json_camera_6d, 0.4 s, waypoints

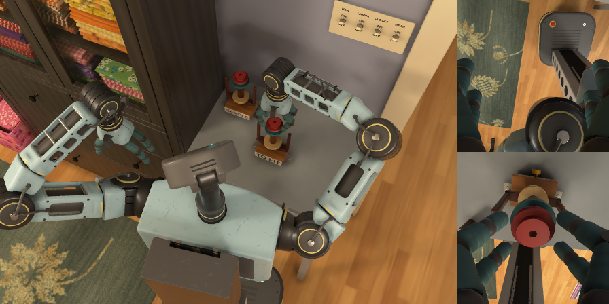R 139 -94 1372, 4 48 88, 96 23 -17, 46, tips 19 -31 131, 19 31 130, -19 31 131, -19 -31 131. L -271 -7 1198, 4 48 87, 97 19 -15, 112, tips 19 66 131, 19 -66 131, -19 -66 131, -19 66 131. Base. Camera 1361, -4 -48 -88
{"right": {"position": [0.139, -0.094, 1.372], "rotation": [0.282, -0.846, 0.452, 0.959, 0.230, -0.169], "gripper": 0.046, "thumb": [0.019, -0.031, 0.131], "index": [0.019, 0.031, 0.130], "middle": [-0.019, 0.031, 0.131], "ring": [-0.019, -0.031, 0.131]}, "left": {"position": [-0.271, -0.007, 1.198], "rotation": [0.240, -0.854, 0.461, 0.970, 0.190, -0.153], "gripper": 0.112, "thumb": [0.019, 0.066, 0.131], "index": [0.019, -0.066, 0.131], "middle": [-0.019, -0.066, 0.131], "ring": [-0.019, 0.066, 0.131]}, "base": [0.000, 0.000, 0.000]}

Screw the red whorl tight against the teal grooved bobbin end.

{"right": {"position": [0.123, -0.100, 1.302], "rotation": [0.087, -0.875, 0.477, 0.995, 0.057, -0.076], "gripper": 0.047, "thumb": [0.019, -0.031, 0.131], "index": [0.019, 0.032, 0.130], "middle": [-0.019, 0.031, 0.131], "ring": [-0.019, -0.031, 0.130]}, "left": {"position": [-0.271, -0.007, 1.198], "rotation": [0.240, -0.854, 0.461, 0.970, 0.191, -0.153], "gripper": 0.112, "thumb": [0.019, 0.066, 0.131], "index": [0.019, -0.066, 0.131], "middle": [-0.019, -0.066, 0.131], "ring": [-0.019, 0.066, 0.131]}, "base": [0.000, 0.000, 0.000]}
